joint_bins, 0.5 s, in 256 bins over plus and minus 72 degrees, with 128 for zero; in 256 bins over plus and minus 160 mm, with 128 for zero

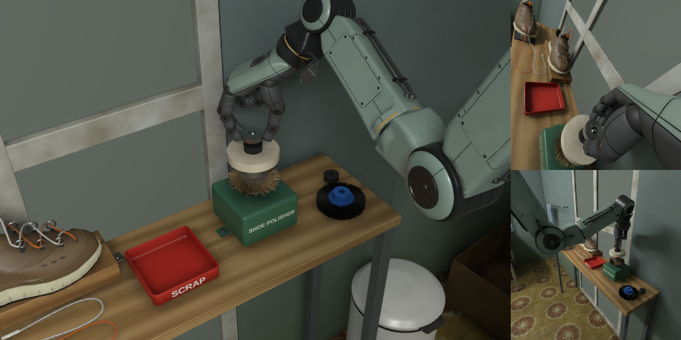R joints 10 18 96 28 -89 -45, 639 13 218, 0 0 -100, 76 66 0, 36, tips 20 28 148, 31 83 150, 8 84 150, -13 49 75. Torso joints 787. Camera -111 525 827, 65 -45 -61, -58 -82 -2

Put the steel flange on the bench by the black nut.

135 132 130 131 119 125 46 127 130 128 128 127 128 128 127 128 128 129 124 128
